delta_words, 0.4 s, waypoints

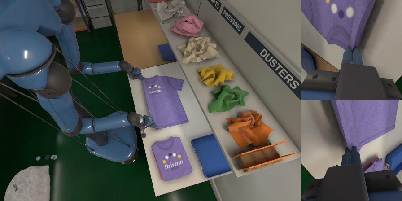R -6 959 369, 54 83 13, 81 -55 19, 4. L -100 959 788, 54 83 12, -81 55 -18, 5. Base. Camera 1002, -3 86 51, 100 3 0

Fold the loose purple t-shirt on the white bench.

R left 31 down 15 near 8 tipright 2 close 4 L left 33 down 16 near 7 tipright 2 open 1 B500500500
